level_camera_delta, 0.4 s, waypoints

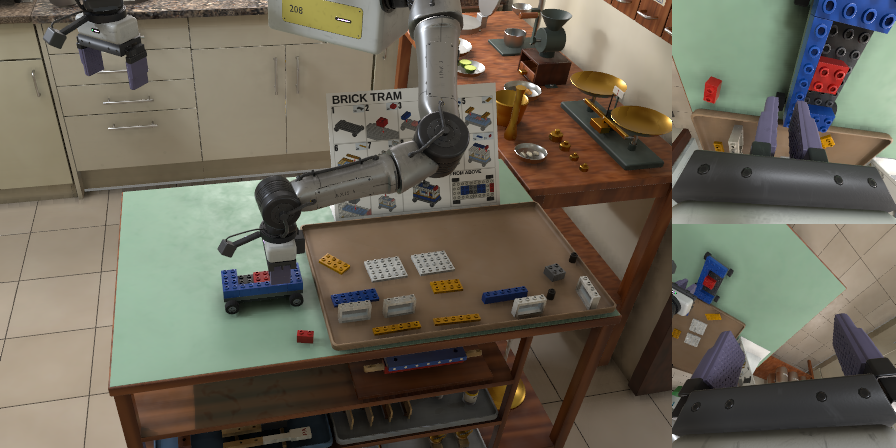R -376 520 1100, 0 100 0, -88 0 47, 94. L -80 868 963, 0 100 0, -21 0 98, 15. Base. Camera 958, 2 61 79, 100 -4 0

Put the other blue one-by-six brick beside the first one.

R501501500500500500500 L652500511500499500510
